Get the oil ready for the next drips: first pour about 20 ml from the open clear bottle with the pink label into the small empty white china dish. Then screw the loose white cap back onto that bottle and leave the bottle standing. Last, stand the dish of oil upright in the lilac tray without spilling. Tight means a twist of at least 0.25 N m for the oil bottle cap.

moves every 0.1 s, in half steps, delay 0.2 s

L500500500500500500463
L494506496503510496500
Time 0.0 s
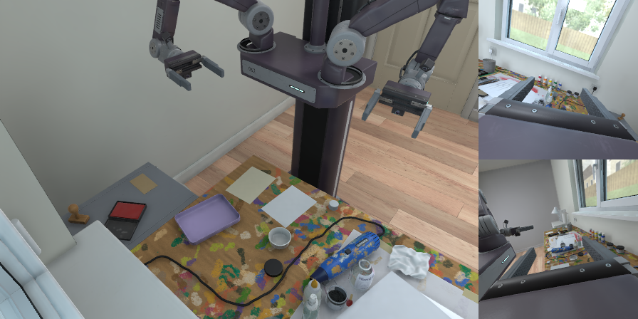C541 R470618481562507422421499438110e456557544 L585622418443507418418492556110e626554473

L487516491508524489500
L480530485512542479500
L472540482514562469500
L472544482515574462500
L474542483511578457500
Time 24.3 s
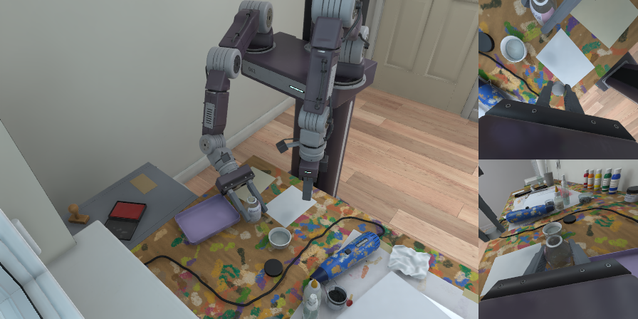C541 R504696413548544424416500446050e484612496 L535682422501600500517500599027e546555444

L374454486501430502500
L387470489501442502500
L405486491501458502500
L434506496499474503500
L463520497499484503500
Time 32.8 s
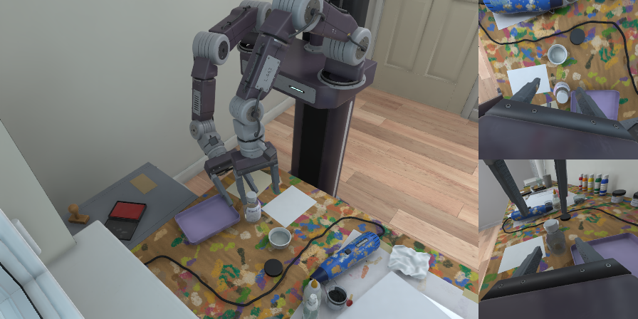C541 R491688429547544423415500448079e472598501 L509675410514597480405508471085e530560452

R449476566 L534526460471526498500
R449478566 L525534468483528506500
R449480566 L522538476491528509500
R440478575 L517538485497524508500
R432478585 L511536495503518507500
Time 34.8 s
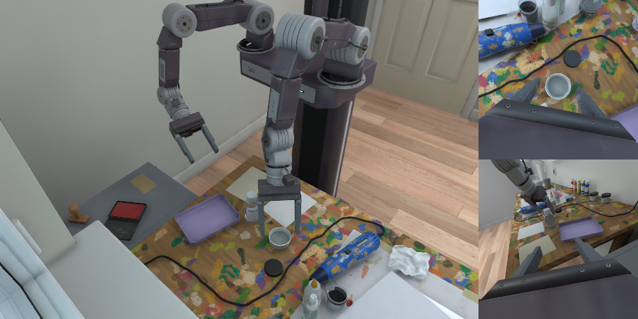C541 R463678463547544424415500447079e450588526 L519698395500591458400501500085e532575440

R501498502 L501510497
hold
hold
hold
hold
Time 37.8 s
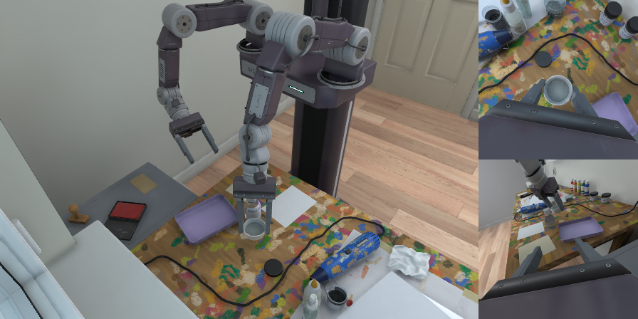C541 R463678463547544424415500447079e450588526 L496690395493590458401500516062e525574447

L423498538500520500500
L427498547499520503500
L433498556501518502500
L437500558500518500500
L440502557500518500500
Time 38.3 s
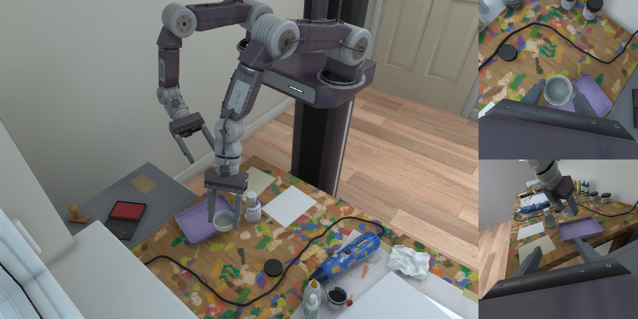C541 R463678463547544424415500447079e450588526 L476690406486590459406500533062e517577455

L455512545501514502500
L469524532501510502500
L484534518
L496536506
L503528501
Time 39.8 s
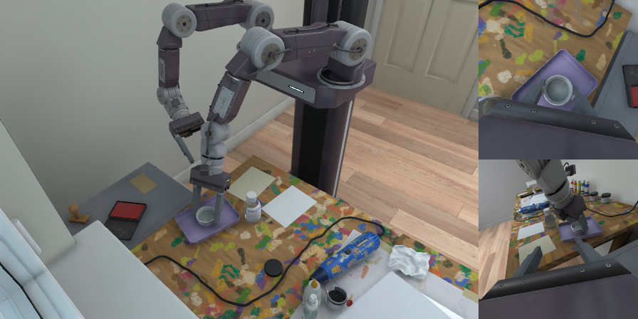C541 R463678463547544424415500447079e450588526 L464700416482590461410500543062e511587460

L504500500500500500520
hold
hold
L502500499
hold
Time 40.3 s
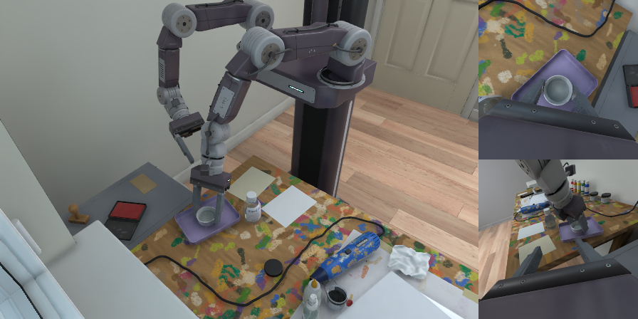C541 R463678463547544424415500447079e450588526 L465700416482590461410500543082e511587460

hold
L504488505
L507474510
L508454516
L512436521
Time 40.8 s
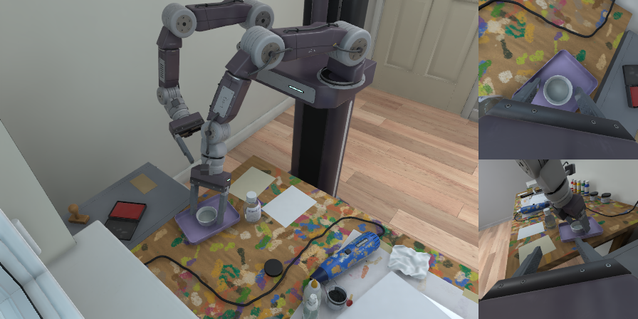C541 R463678463547544424415500447079e450588526 L465698416482590461410500543082e512585460

L513428523
L514426524
L514436520
L512452516
L507470510
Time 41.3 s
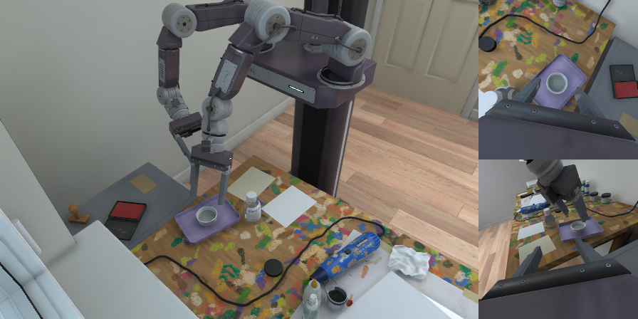C541 R463678463547544424415500447079e450588526 L467682421481590461410500543082e515571464

L504486505
hold
hold
hold
hold
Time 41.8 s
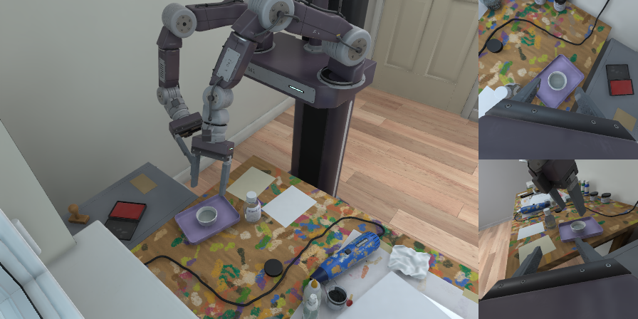C541 R463678463547544424415500447079e450588526 L468677423482590461410500543082e517565466

hold
hold
hold
hold
hold
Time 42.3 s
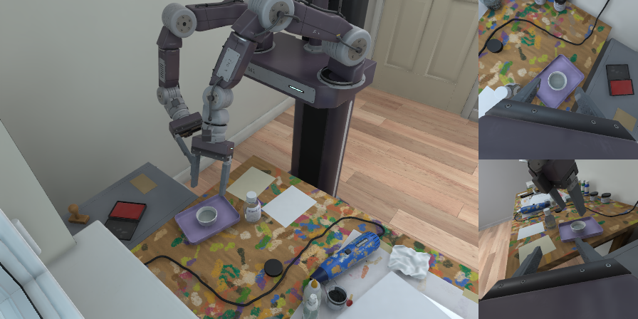C541 R463678463547544424415500447079e450588526 L468677423482590461410500543082e517565466

hold
hold
hold
hold
hold
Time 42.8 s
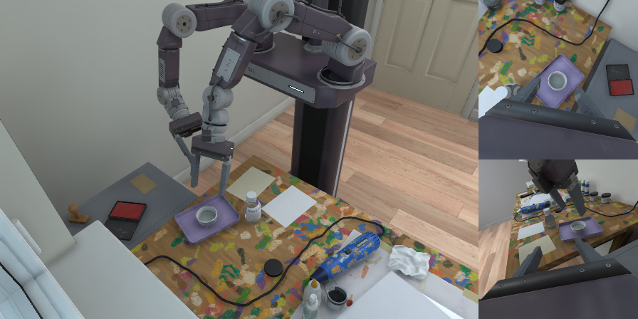C541 R463678463547544424415500447079e450588526 L468677423482590461410500543082e517565466

hold
hold
hold
hold
hold
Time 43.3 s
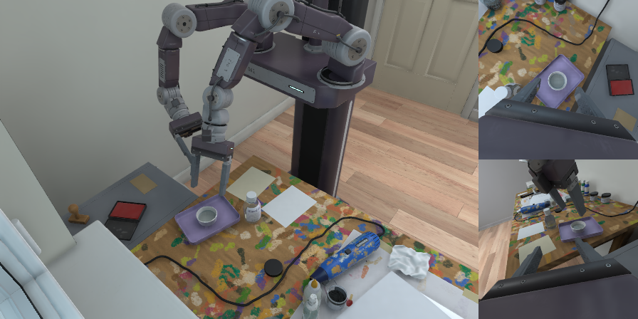C541 R463678463547544424415500447079e450588526 L468677423482590461410500543082e517565466

done
